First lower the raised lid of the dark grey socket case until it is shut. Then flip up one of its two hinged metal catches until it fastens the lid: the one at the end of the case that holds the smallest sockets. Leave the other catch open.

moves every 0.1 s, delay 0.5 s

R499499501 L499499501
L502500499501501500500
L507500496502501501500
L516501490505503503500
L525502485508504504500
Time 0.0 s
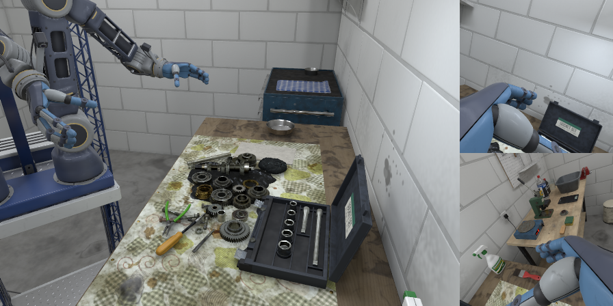C527 R431559399592540503492525404080t513490603i518589604m503590605r489590602e324512467 L471569510551533421414511450081t513510603i518411604m503411605r489410602e382509488

L533503479511505506500
L540504475513506507500t500499500i500501500m500501500r500501500
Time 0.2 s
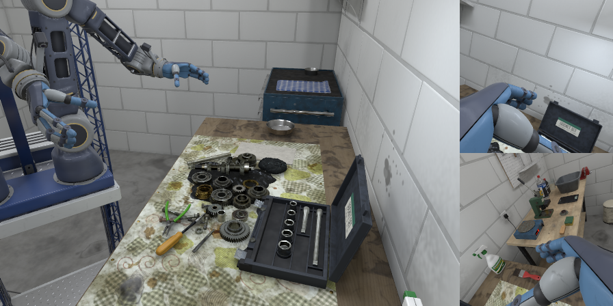C527 R431559399592540503492525404080t513490603i518589604m503590605r489590602e324512467 L471569510551533421414511450081t513510603i518411604m503411605r489410602e382509488

L544504472514507506500t500496501i500502501
L545505471514507505500t500491503i500505502m500503501r500503500
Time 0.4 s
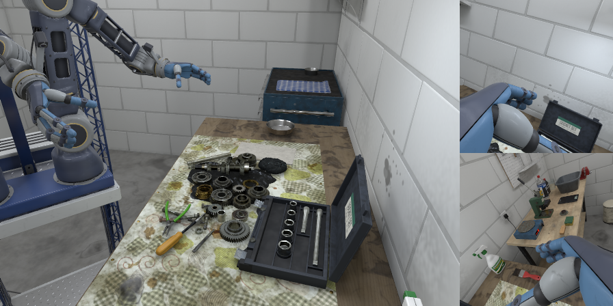C527 R431559399592540503492525404080t513490603i518589604m503590605r489590602e324512467 L473570508550535421414511451081t513510603i518411604m503411605r489410602e383509488

L545506471515506505500t500499500i500501500m500502500
L545507472515505504500t500499500i500501500m500501500r500501500
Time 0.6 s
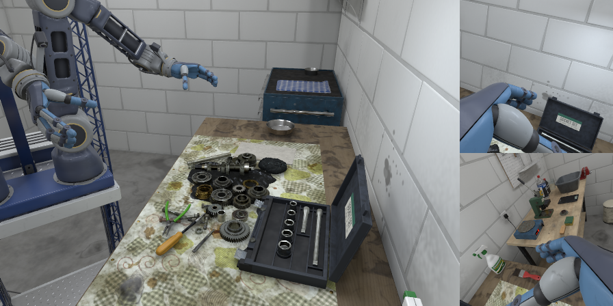C527 R431559399592540503492525404080t513490603i518589604m503590605r489590602e324512467 L480571505545543422411511455081t513510603i518411604m503411605r489410602e384509488

L544507472515504502500t500498501r500502500
L544507471514504501500t500487503i500503501m500502501r500504500
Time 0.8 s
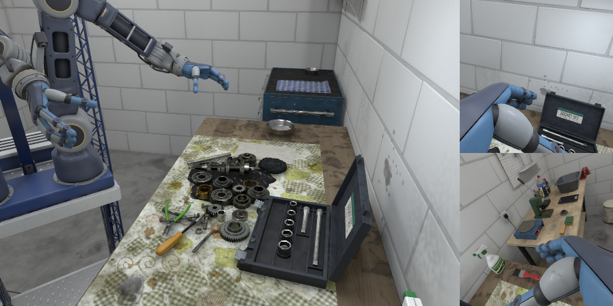C527 R431559399592540503492525404080t513490603i518589604m503590605r489590602e324512467 L489572499538553424408510461081t513510603i518412605m503411605r489410602e388509489

L544507471514504499500t500499500i500498499m500501500
L544509472514504498500t500486501i500506501m500506500r500504500
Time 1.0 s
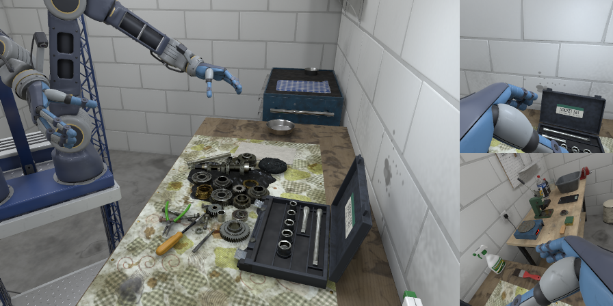C527 R431559399592540503492525404080t513490603i518589604m503590605r489590602e324512467 L499574493532562429406511467079t513505605i518414605m503412606r489412602e393510489

L544510472513504497500t500504498i500499499m500503499
L544511472513503495500t500503498i500497498m500504499r500503500
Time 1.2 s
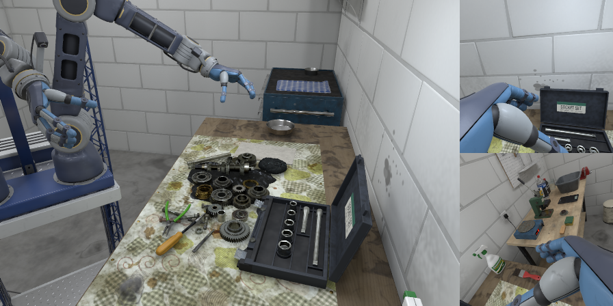C527 R431559399592540503492525404080t513490603i518589604m503590605r489590602e324512467 L509576487527571435405511472079t513506604i518417606m503413605r490413602e400511490

L543512473512503494500t500506498i500494498m500503500
L543512474512504493500t500501499i500496498m500504500r500503500
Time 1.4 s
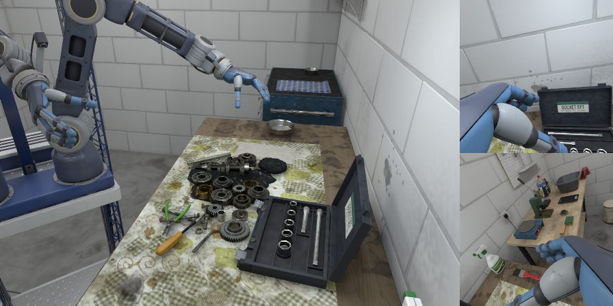C527 R431559399592540503492525404080t513490603i518589604m503590605r489590602e324512467 L519578480525578443404513477071t513499606i518419607m503414606r490416602e407513489

L543514474511504492500t500496500m500502500
L542516474511504490500t501479500i500504500m500506500r500502500
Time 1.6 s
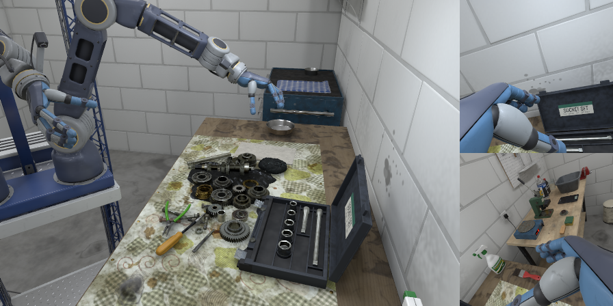C527 R431559399592540503492525404080t513490603i518589604m503590605r489590602e324512467 L529581474524583450403517481063t513495606i517423607m503417606r490418602e415516487

L541518475511505490500t500497500i500502498m500503500r500503500
L541519477510505489500t500501500m500504500r500504500
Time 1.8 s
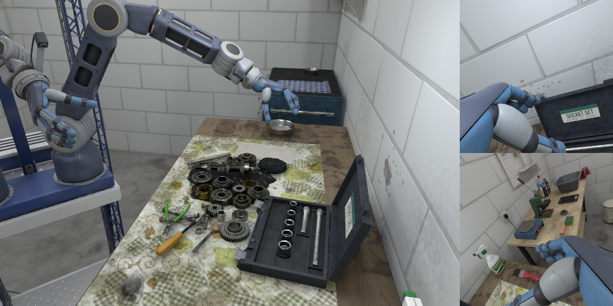C527 R431559399592540503492525404080t513490603i518589604m503590605r489590602e324512467 L539583468526587458403522486067t513500605i517422607m503419605r490419602e424520484

L541522477510505489500i501499497r500504500
L540525480510504489500t500497500i500492499m500501500r500502500
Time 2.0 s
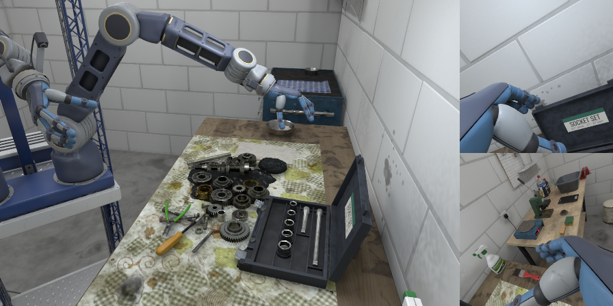C527 R431559399592540503492525404080t513490603i518589604m503590605r489590602e324512467 L549587463529589465404528491066t513500604i517422607m504421605r490421602e432525481

L535526481509504489500t501484499i500499502m500504500
L529524488507504490500t500498500i500503500m500501500r500502500
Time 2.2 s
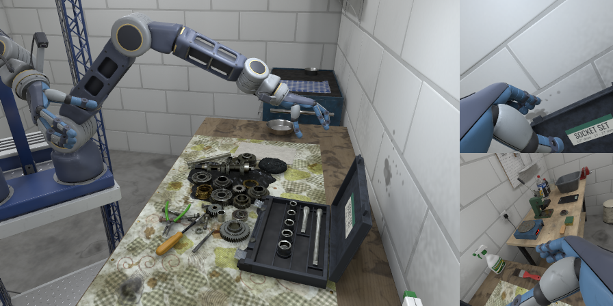C527 R431559399592540503492525404080t513490603i518589604m503590605r489590602e324512467 L558591458534590472406535497053t513490605i517425608m504424605r490422602e439531478

L521519492505503492500t500491499i500513499m500505500
L513513495504502495500t499508500i500505498m500501500
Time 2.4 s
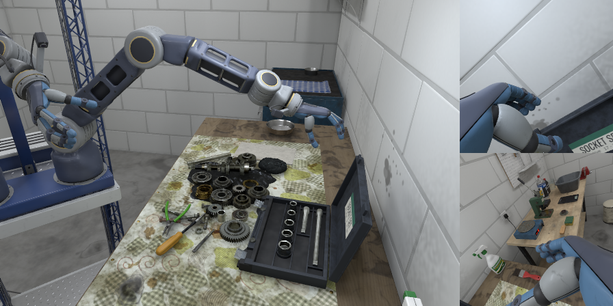C527 R431559399592540503492525404080t513490603i518589604m503590605r489590602e324512467 L568596453540589477409542504056t513494605i517425606m504425605r490424602e447539477

L507506498502501497500i500501499
L502502498
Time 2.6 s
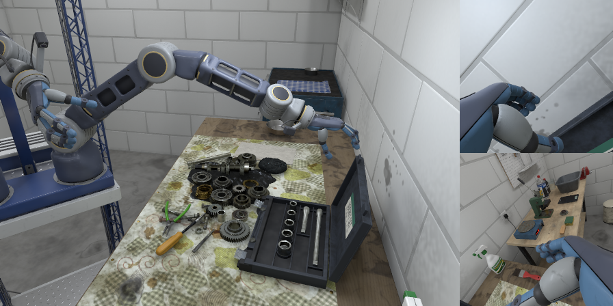C527 R431559399592540503492525404080t513490603i518589604m503590605r489590602e324512467 L577602448546587483413548511056t513492605i518421606m504426605r490426602e455548476

hold
hold
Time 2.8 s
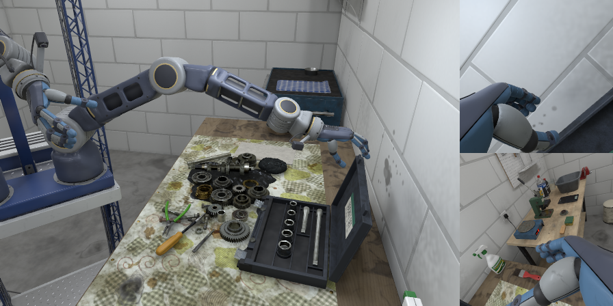C527 R431559399592540503492525404080t513490603i518589604m503590605r489590602e324512467 L583607446551585486417553516047t513486605i517425607m504428605r490427602e461558478

hold
hold
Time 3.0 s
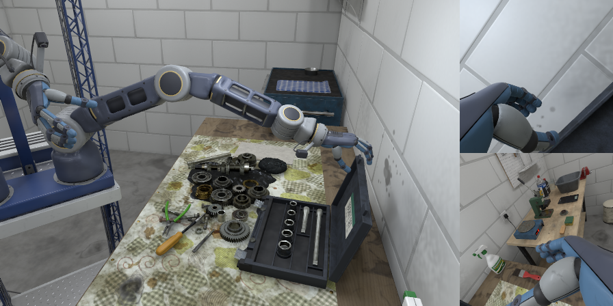C527 R431559399592540503492525404080t513490603i518589604m503590605r489590602e324512467 L586610445554583488419555518045t513488605i517430605m504429605r490427602e463563479

L498498501
L497497501
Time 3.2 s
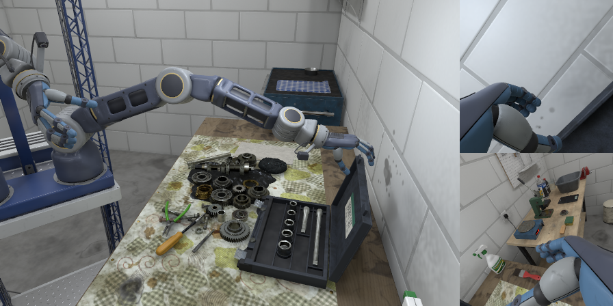C527 R431559399592540503492525404080t513490603i518589604m503590605r489590602e324512467 L586610445554583487419556518051t512492605i517429605m504429605r490427602e464565479

hold
L498498500
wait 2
L500503500t501500500r500501500
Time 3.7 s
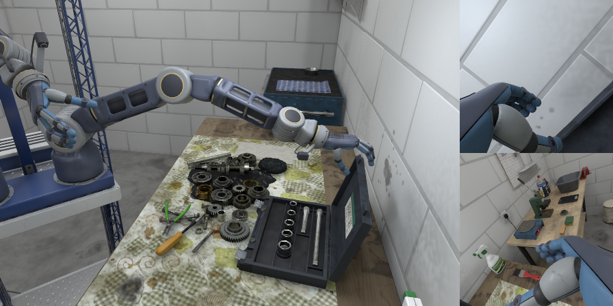C527 R431559399592540503492525404080t513490603i518589604m503590605r489590602e324512467 L586610445554583487419556518051t512493605i517429605m504429605r490427602e464565479

L503508500i500501500r500503500
L506515499t501493500i500505500m500502500
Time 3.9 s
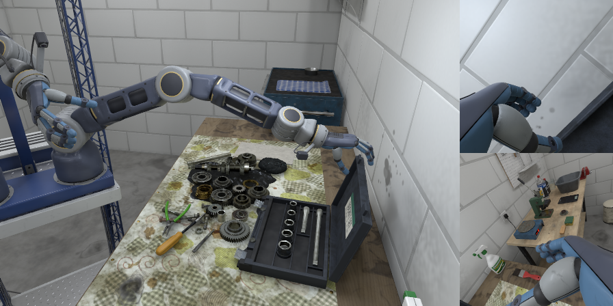C527 R431559399592540503492525404080t513490603i518589604m503590605r489590602e324512467 L586610445554583487419556518051t512493605i517429605m504429605r490427602e464565480

L508521498t500496500i500504500m500504500r500504500
L509525497t500487499i500507500m500504500
L508525498t499497500i500503500m500504500r500504500
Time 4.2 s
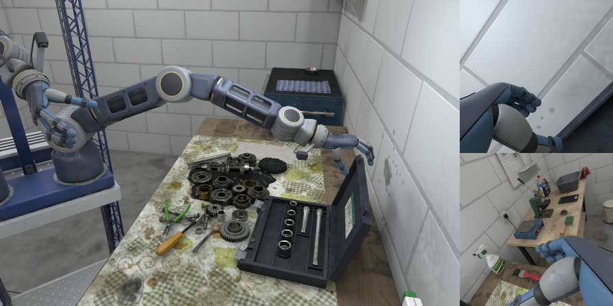C527 R431559399592540503492525404080t513490603i518589604m503590605r489590602e324512467 L586610445554583487419556518051t512493605i517429605m504429605r490427602e464565480

L503520500t500492499i500505500r500503500
L496515502t501484497i500511499m500507499r500504500
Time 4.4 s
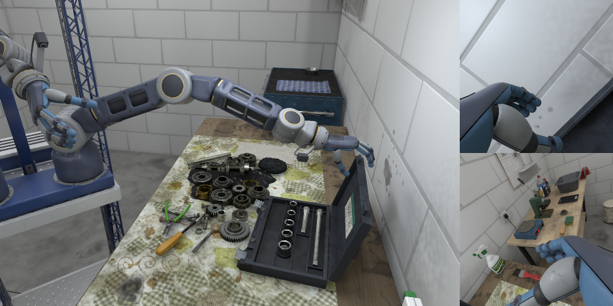C527 R431559399592540503492525404080t513490603i518589604m503590605r489590602e324512467 L586612445554583487419556518051t513493605i517429605m504429605r490428602e465566480

L488508507501500501500t500498500i500501500m500501500
L481500510501500502500t500505501m500502500
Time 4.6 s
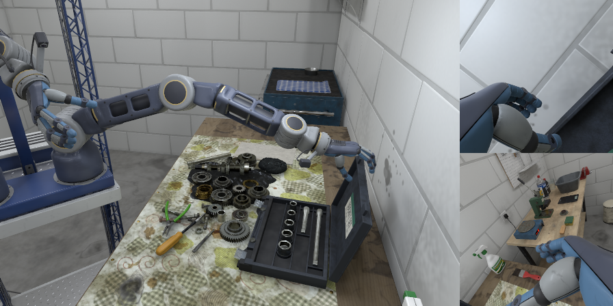C527 R431559399592540503492525404080t513490603i518589604m503590605r489590602e324512467 L588616444554583487419556518045t513489605i517432605m504430605r490431602e466571478

L475496515500501502500
L472495522500502502500
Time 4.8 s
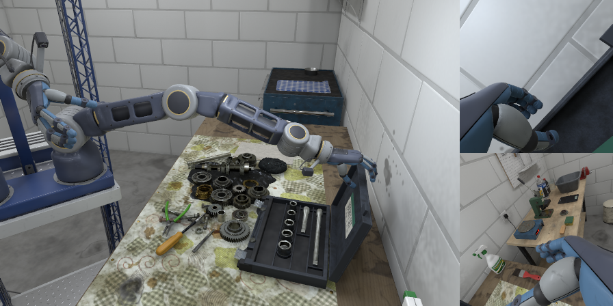C527 R431559399592540503492525404080t513490603i518589604m503590605r489590602e324512467 L590622444554583487419556518037t513483604i517435605m504433605r490433602e468578477

L472495528501503503500
L474496531501503503500
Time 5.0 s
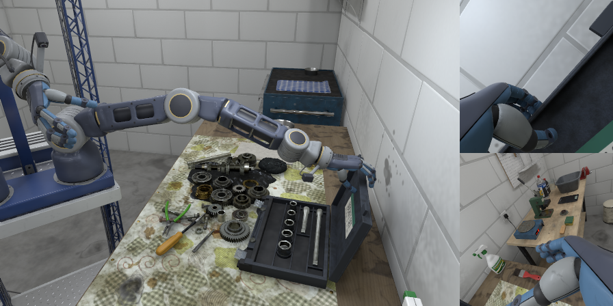C527 R431559399592540503492525404080t513490603i518589604m503590605r489590602e324512467 L590626444554583487419556518029t513479604i517439605m504435605r490435602e469580479

L479496534500502502500
L483496537500502501500e487494538
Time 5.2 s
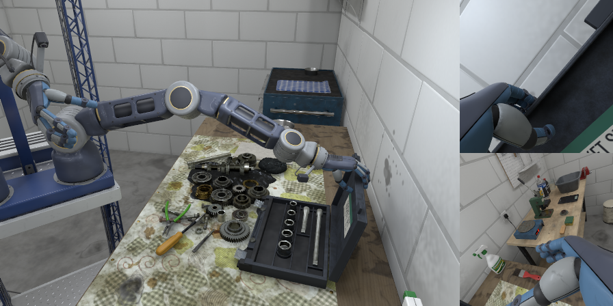C527 R431559399592540503492525404080t513490603i518589604m503590605r489590602e324512467 L586627446553584488418554519029t513479604i518437605m504436605r490436602e468576485

L484496537e486497538
L483499537t500501500e485500538
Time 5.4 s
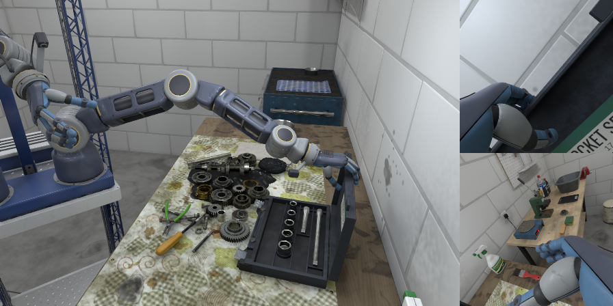C527 R431559399592540503492525404080t513490603i518589604m503590605r489590602e324512467 L580626450552585488418553520033t513483605i518436605m504437605r490436602e466570494

L479507534
L475514531499500499500t500502500i500499500m500499500r500499500
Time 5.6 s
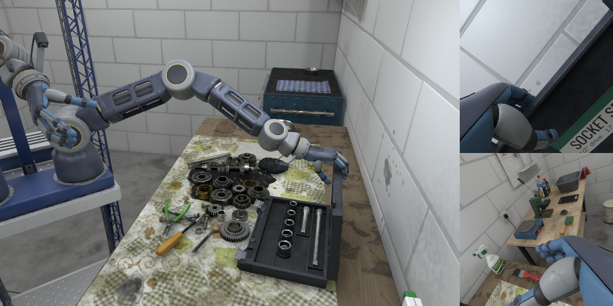C527 R431559399592540503492525404080t513490603i518589604m503590605r489590602e324512467 L575625457550586487417551522034t513483605i517437605m504437605r490436602e463566502

L471519525499500498500
L468523520499500498500t500504500i500497500m500497500r500497500
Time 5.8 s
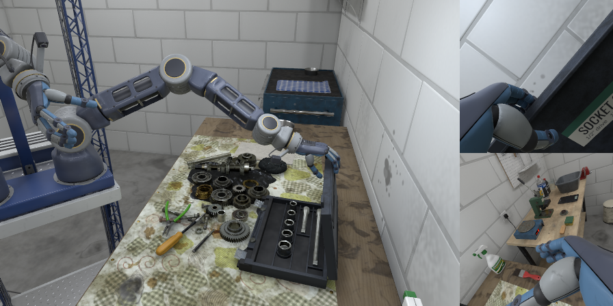C527 R431559399592540503492525404080t513490603i518589604m503590605r489590602e324512467 L571625464549586487417551523034t513483605i517437605m504437605r490436602e460564510

L468526515499500497500m500497500
L470530511499500496500t500505500i500496500m500495500r500496500
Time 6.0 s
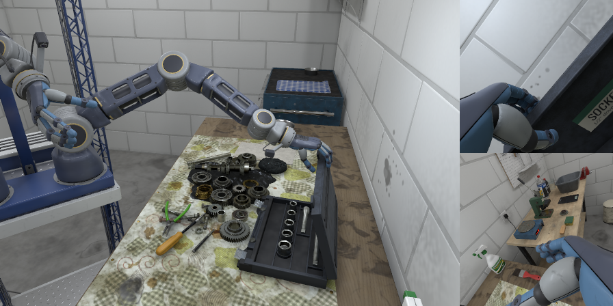C527 R431559399592540503492525404080t513490603i518589604m503590605r489590602e324512467 L567624472549586487417551524034t513483605i517437605m504437605r490436602e456564519

L473532508499500496500e487540529
L476533507499500496500t500505499i500496500m500496500r500496500
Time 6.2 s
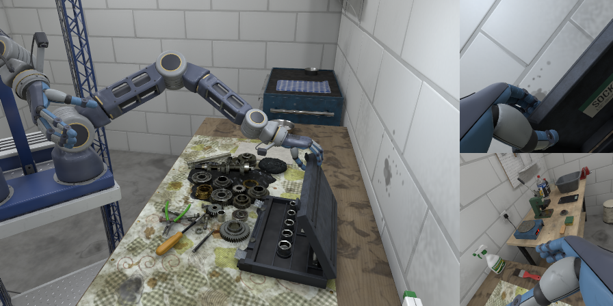C527 R431559399592540503492525404080t513490603i518589604m503590605r489590602e324512467 L562628479549586486417551523035t513484605i517437605m504437605r490436602e453566527

L481534506499500497500
L485533504499500498500t499504500i500496500m500497500r500496500
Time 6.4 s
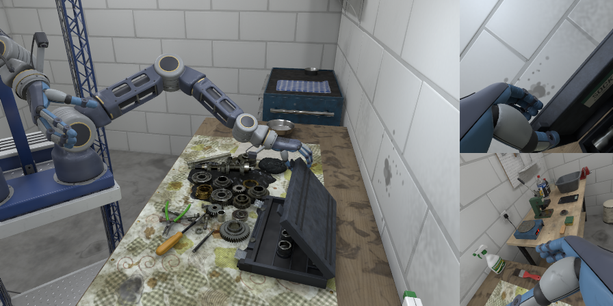C527 R431559399592540503492525404080t513490603i518589604m503590605r489590602e324512467 L555633483551585486418553523038t513486605i517436605m504436605r490435602e449571536

L489529503
L492523503500500499500m500498500e494528506
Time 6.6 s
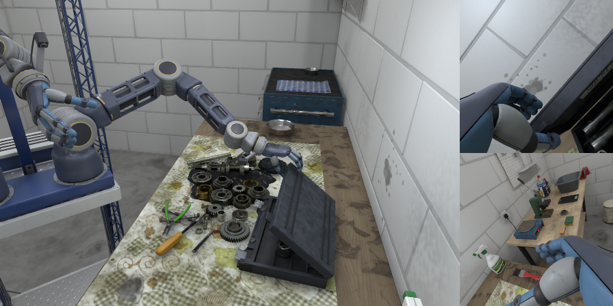C527 R431559399592540503492525404080t513490603i518589604m503590605r489590602e324512467 L549639485553583485420555523043t513489605i517434605m504433605r490433602e445577543

L495515503e495521504
L497509501t500497500e496511503
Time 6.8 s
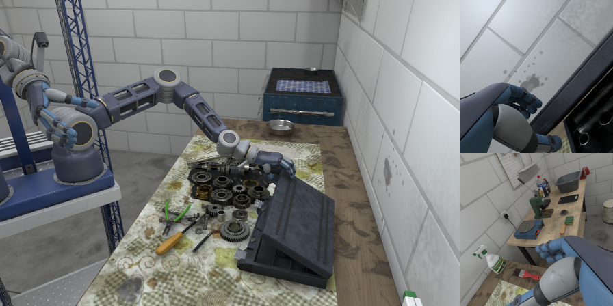C527 R431559400592540503492525404080t513490603i518589604m503590605r489590602e324512467 L544647487556582485421558522048t513492604i517432605m504431605r490431602e442587549

L498503501e500502500
Lt500496500
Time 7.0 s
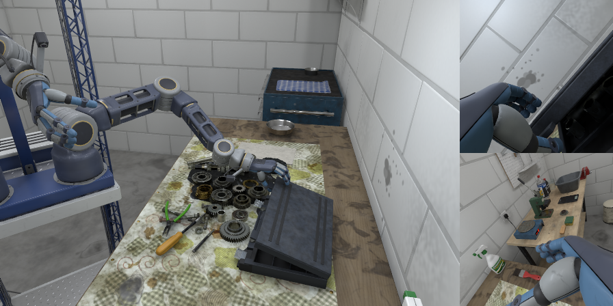C527 R431559399592540503492525404080t513490603i518589604m503590605r489590602e324512467 L541654488557580484423559522053t513495604i518430605m504429605r490429602e441595551

L499498500t500496500
hold
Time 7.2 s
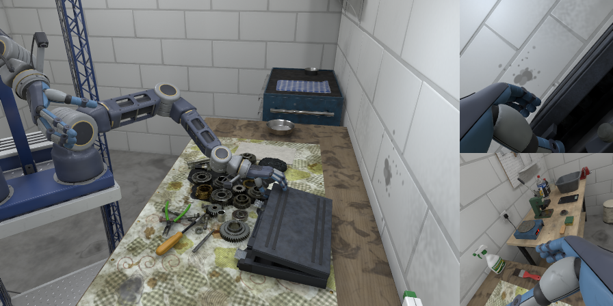C527 R431559399592540503492525404080t513490603i518589604m503590605r489590602e324512467 L539660488558580484423560522057t512498604i518428605m504428605r490427602e439601553

Lt500496500
L498499501499501500500t500496500
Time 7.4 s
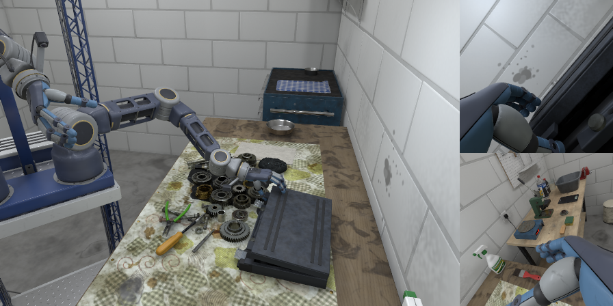C527 R431558399592540503492525404080t513490603i518589604m503590605r489590602e324511467 L538662488558580484423560522057t512498604i518428605m504428605r490427602e439604553

L498501501
L497503502t500496501
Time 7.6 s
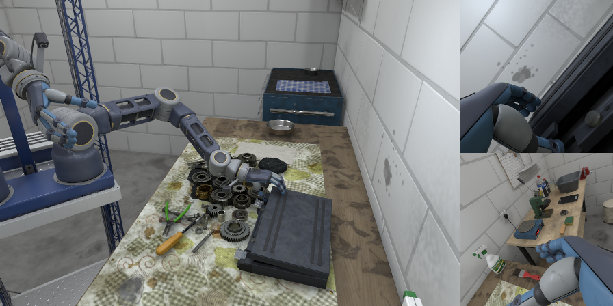C527 R431559399592540503492525404080t513490603i518589604m503590605r489590602e324512467 L538663489558580484423560521056t512497604i518428605m504428605r490427602e439604553

L496504502
L495503502t500497501
L495503502
